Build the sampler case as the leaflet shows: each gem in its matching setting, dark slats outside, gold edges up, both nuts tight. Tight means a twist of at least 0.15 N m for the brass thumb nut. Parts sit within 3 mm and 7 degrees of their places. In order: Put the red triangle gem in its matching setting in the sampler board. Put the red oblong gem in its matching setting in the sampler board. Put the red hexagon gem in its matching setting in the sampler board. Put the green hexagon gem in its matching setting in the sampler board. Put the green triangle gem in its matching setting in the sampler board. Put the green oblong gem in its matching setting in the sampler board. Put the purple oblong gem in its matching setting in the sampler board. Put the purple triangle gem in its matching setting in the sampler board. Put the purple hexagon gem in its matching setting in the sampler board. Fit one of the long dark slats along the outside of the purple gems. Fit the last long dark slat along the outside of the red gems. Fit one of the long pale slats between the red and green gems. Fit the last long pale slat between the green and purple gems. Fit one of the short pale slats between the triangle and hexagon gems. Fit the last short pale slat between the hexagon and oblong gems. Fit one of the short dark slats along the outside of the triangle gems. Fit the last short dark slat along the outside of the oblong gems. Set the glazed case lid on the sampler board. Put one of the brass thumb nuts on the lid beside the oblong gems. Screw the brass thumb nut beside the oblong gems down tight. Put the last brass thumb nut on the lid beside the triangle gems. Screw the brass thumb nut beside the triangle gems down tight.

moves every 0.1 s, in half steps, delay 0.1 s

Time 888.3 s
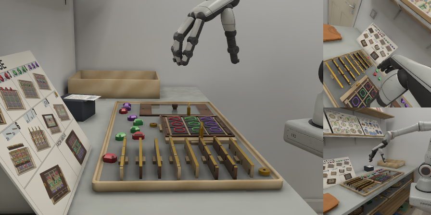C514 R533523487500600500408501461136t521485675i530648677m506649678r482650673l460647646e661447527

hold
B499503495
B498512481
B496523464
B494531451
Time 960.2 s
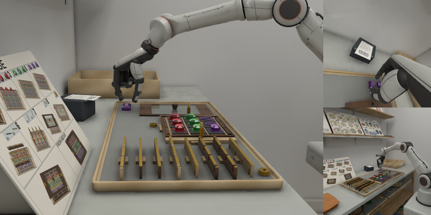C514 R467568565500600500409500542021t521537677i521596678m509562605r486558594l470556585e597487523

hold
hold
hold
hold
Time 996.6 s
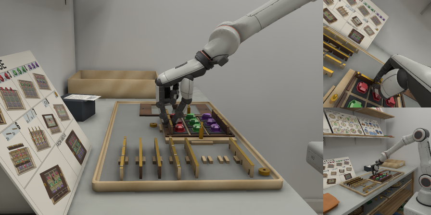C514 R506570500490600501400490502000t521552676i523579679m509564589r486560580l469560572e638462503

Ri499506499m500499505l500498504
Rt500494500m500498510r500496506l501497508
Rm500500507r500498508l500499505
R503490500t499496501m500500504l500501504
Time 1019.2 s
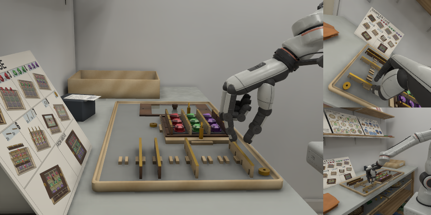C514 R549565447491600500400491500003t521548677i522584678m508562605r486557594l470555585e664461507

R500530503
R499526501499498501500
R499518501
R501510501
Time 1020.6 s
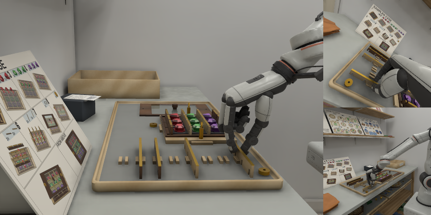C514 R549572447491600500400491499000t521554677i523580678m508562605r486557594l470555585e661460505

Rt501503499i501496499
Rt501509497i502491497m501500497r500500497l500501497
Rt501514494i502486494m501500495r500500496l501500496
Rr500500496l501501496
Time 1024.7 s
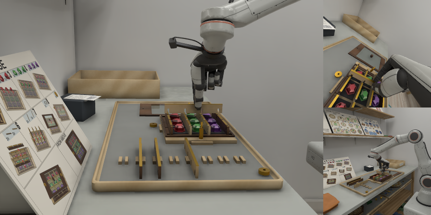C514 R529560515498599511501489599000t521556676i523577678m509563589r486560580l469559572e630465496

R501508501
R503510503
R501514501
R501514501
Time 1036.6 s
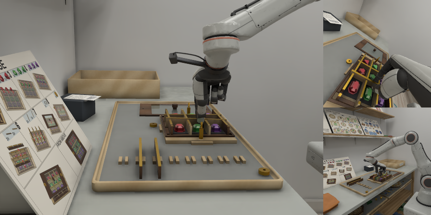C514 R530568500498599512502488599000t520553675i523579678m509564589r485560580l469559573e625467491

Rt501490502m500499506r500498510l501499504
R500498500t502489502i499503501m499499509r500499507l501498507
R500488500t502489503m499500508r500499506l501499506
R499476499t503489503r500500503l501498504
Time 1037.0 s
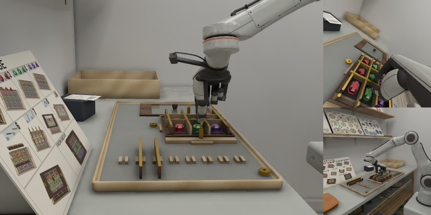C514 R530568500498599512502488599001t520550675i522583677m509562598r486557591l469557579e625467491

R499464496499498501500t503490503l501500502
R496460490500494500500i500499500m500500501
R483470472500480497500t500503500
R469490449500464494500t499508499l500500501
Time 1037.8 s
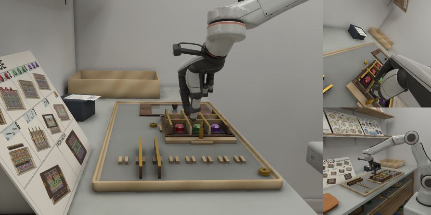C514 R519560484500599512463489592004t521547677i522584678m509562605r486557594l469555585e626467488

R440498398503428494500
R439496397504428496500
R439496397504428496500
R440498401503430497500
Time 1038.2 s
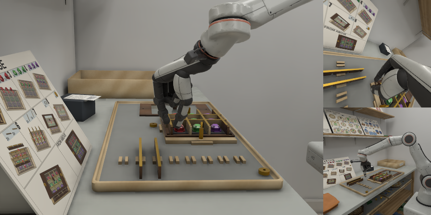C514 R505561461500599517420490559004t522548677i522584678m509562605r486557594l469555585e622470483

R445504405504432499500
R453512417504440501500
R465514439500456503500
R479512465499474504500
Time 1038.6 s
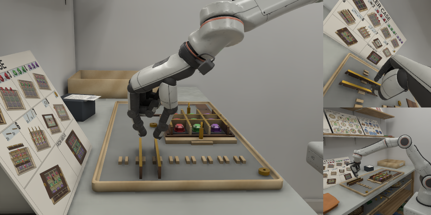C514 R493562441495597522401492512003t522548677i522584678m509562605r486557594l469555585e616474478

R491506486497486503500
hold
hold
hold
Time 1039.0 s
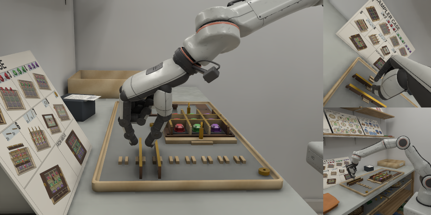C514 R490565435492597522400492499003t522548677i522584678m509562605r486557594l469555585e614476477

hold
R500496503
hold
hold
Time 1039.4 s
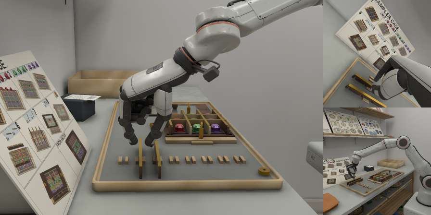C514 R489564436492597521400492500003t522548677i522584678m509562605r486557594l469555585e615475478

hold
R501508504
R500516506
R501516504
R501512501
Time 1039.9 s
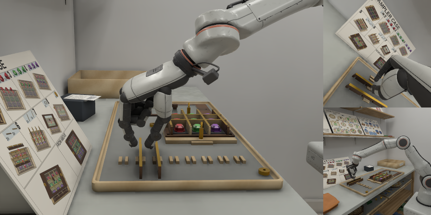C514 R489566436492597521400492500003t522548677i522584678m509562605r486557594l469555585e614476478

R501516501
R501522501
R501518501
R501508501
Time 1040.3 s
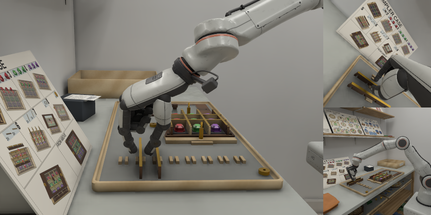C514 R489571436492597521400492500003t522548677i522584678m509562605r486557594l469555585e613476477

hold
R503498503
hold
R501498501
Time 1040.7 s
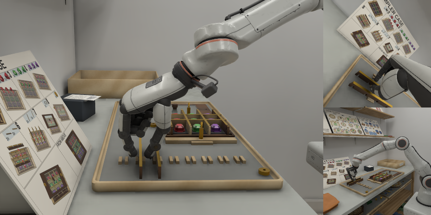C514 R489572436492597521400492500003t522548677i522584678m509562605r486557594l469555585e613477477

Rt500503500i500497500
Rt500505500i501495500
Rt500505500i501495500
Rt500505500i501495500
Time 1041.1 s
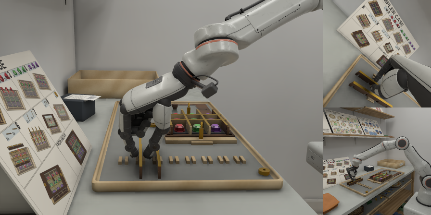C514 R489572436492597521400492500000t522552677i523581678m509562605r486557594l469555585e613477477

Rt499505500i500495500
Rt500501500i500499500
Rt501506498i501494498m500500499r500500499l501500499
Rt501511495i502488495m500500496r500500496l501501496
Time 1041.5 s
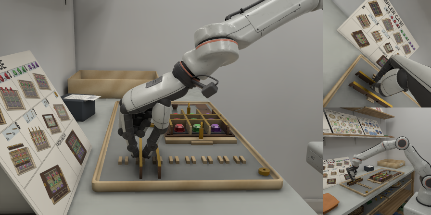C514 R489572436492597521400491500000t521554677i523579679m509562605r486557594l469555585e613477477

Rt501515494i502485494m500500495
R501494501m500500495r500500496l501501496
R501490501t501515495m500500496r500500496l501501496
R501478501m500500496r500501496
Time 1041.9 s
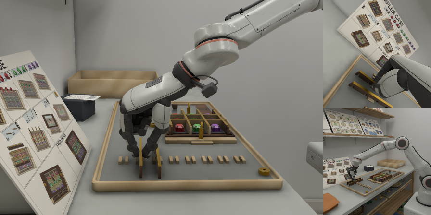C514 R489572436492597521400492500000t521555676i523577678m509562599r486557589l470556580e613477477

R503464503m500500496r500501496l500501497
R504442507m500500496r500501496l500501497
R507426513500496500500m500500496r500501496l500501497
R514434534500484500500m500500496r500501496l500501497
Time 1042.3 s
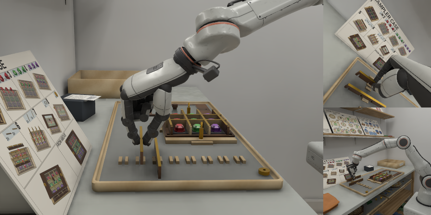C514 R490562437491597521400491499000t521555676i523577678m509562595r486558584l470558575e615475478

R523452557500474500500m500500496l500501497
R528478571500470500500m500501497r499502498
R531492573500466500500
R533500575499466499500
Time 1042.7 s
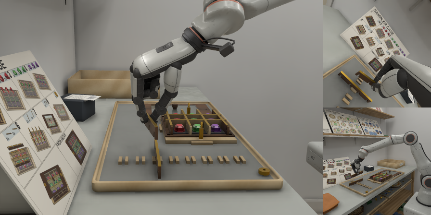C514 R494554448487597519403491479000t521555676i523577678m509563590r486560580l469559572e624468487

R528498568499470499500
R524498561499474499500
R523500557499476499500
R523500554499478499500
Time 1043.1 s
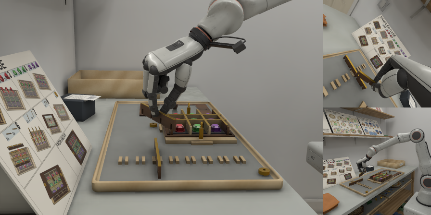C514 R500554462483597516410491458000t521555676i523577678m509564590r485560580l469559572e634464496

R524500555499476499500
R523500554500476497500
R521498555500476497500
R523500554499476499500
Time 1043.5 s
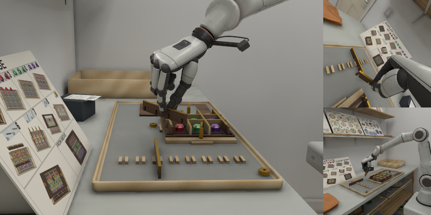C514 R504554473480597512419491442000t521555676i523577678m509564590r485560580l469559572e639462500

R524500558499474499500
R528500568500468497500
R531500576500464497500
R535500589500460497500
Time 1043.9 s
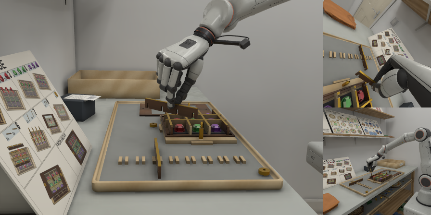C514 R510554486478597507434491425000t521555676i523577678m509564590r485560580l469559572e641462503

R540502602500454497500
R543502613501448496500
R544502614500448494500
R544504612500450494500
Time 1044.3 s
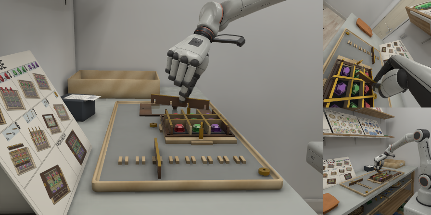C514 R518553508475597499466491407000t521555676i523577678m509564590r485560580l469559572e636463509

R541506603501454493500
R533512583503462492500
R523524557501474493500
R513532530503486494500
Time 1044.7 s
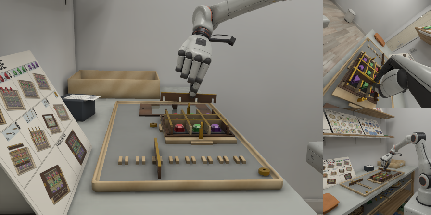C514 R526555528477597491497490401000t521555676i523577678m509564590r485560580l469559572e626468519

R507528510
R504518501
R503508500
hold
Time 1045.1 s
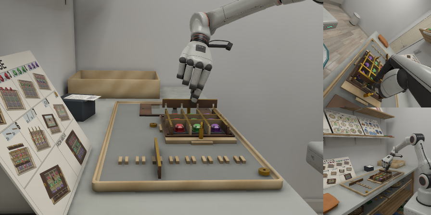C514 R527560530479597491500491400000t521555676i523577678m509564590r485560580l469559572e622470522

hold
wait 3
R503498497
hold
Rt502514496m500501499r500501499
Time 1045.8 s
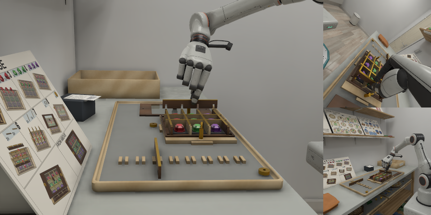C514 R527560530479597492500492400000t521555676i523577678m509564590r485560580l469559572e622470521

hold
hold
R504498501497500500500
R504500504
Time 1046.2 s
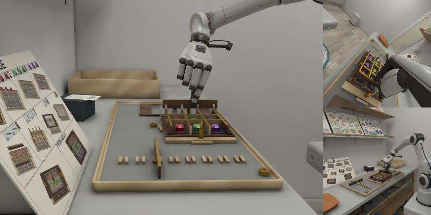C514 R527560530479597492500491400000t522555676i523577678m509565589r486561580l469559572e622470521

R503504506497500500500
R501506501
R503508500
R501512499
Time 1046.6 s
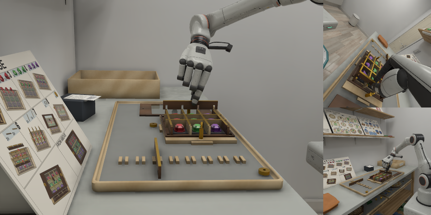C514 R527561531479597490500489401000t522555676i523577678m509565589r486561580l469559572e622470522

R501514499
R503516500
R503512500
R501510499
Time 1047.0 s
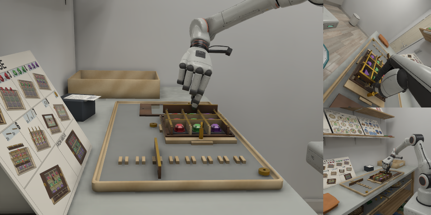C514 R528565531480597490500490401000t522555676i523577678m509565589r486561580l469559572e621471523

R501510499
R503514500
R503512500
R501510499
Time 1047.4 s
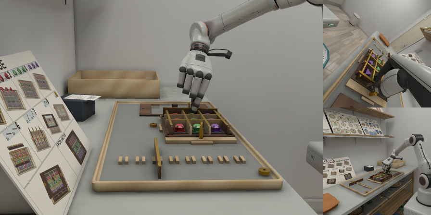C514 R528568531480597490500490401000t522555676i523577678m509565589r486561580l469559572e620471523

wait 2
R503500500
hold
Rt502511496i502489496
Rt501504499i501496499
Rt500499500i500501500
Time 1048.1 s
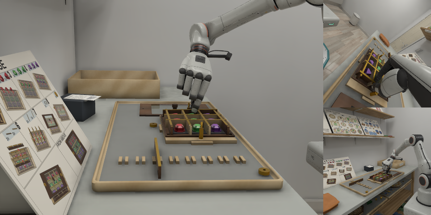C514 R527569531479597490500490401000t521555676i523577678m509565589r486561580l469559572e620471523

Rt500499500i500501500
Rt500498500i499502500
Rt500498500
Rt500495500i499505500m500499502r500499502l500499502
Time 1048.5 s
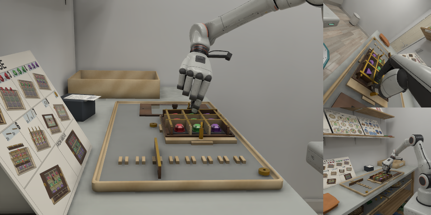C514 R528569531479597490500490401000t521553677i523579678m509565589r486561580l469559572e620471523

Ri499506500m500501505
Ri499507500m500499507r500497508l501497507
Ri499507500m500498510r500498506l501498505
R501496499t500498500i499507501m500499506l502497505
